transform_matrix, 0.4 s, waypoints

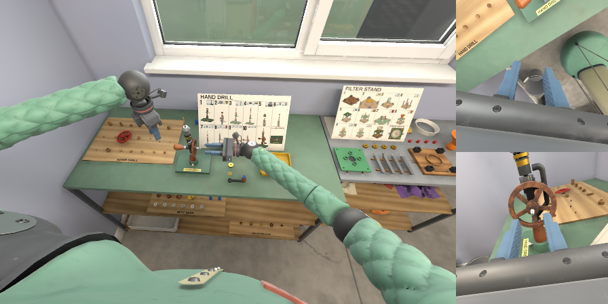R 693 269 144, -20 98 -2, 98 20 0, 34. L 570 426 336, 0 0 -100, -56 -83 0, 34. Base. Camera 136 26 895, 59 15 -79, 25 -97 0
right matrix: -0.004 0.980 -0.201 0.693 0.018 0.201 0.979 0.269 1.000 0.000 -0.019 0.144; gripper: 0.034
left matrix: 0.828 -0.560 -0.001 0.570 -0.560 -0.828 0.001 0.426 -0.001 0.000 -1.000 0.336; gripper: 0.034
base: 0.000 0.000 0.000

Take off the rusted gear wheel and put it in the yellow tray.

right matrix: -0.003 0.979 -0.203 0.685 -0.002 0.203 0.979 0.317 1.000 0.003 0.002 0.145
left matrix: 0.828 -0.560 -0.001 0.570 -0.560 -0.828 0.000 0.426 0.000 0.000 -1.000 0.336
